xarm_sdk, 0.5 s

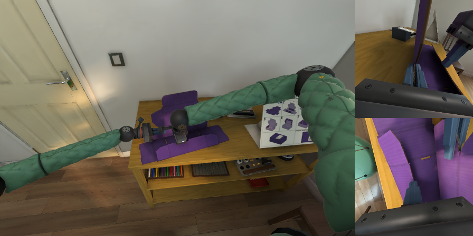R 599 -66 863, 19 3 -98, 97 17 19, 0. L 693 6 857, 18 -96 -20, -98 -18 0, 5. Camera 144 -9 1461, 73 -9 -68, -12 -99 0
right.set_servo_cartesian([599.3, -65.9, 862.5, 169.1, 0.0, 100.2])
right.set_gripper_position(0)
left.set_servo_cartesian([693.3, 6.2, 856.7, 178.8, -78.2, -78.4])
left.set_gripper_position(41)

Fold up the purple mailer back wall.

right.set_servo_cartesian([599.5, -65.4, 860.1, 169.1, 0.0, 100.1])
left.set_servo_cartesian([691.7, 6.1, 853.3, 179.6, -78.1, -79.2])
left.set_gripper_position(51)
